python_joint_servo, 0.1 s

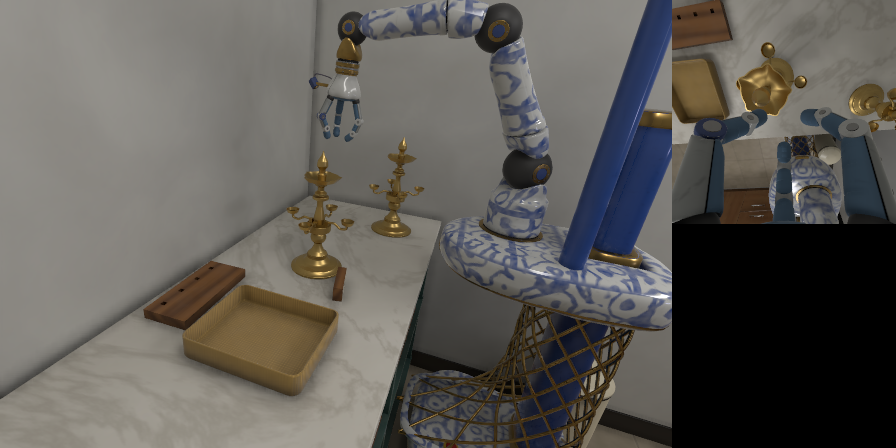R joints -33 22 -33 81 12 77 126, 542 83 390, 7 1 -100, -58 -81 -5, 44, tips 0 -30 146, 26 15 146, -26 15 146. Torso joints 575. Base. Camera 203 1038 555, 30 -87 -39, -93 -35 7
arm.servo_j([-0.582, 0.379, -0.568, 1.407, 0.212, 1.340, 2.204])
arm.gripper.move(0.044)
arm.move_thumb(0.000, -0.030, 0.146)
arm.move_index(0.026, 0.015, 0.146)
arm.move_middle(-0.026, 0.015, 0.146)
torso.move(0.575)
base.move(0.000, 0.000, 0.000)

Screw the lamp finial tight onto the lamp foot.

arm.servo_j([-0.554, 0.300, -0.535, 1.503, 0.156, 1.287, 1.928])
arm.move_thumb(0.000, -0.031, 0.146)
arm.move_index(0.027, 0.015, 0.146)
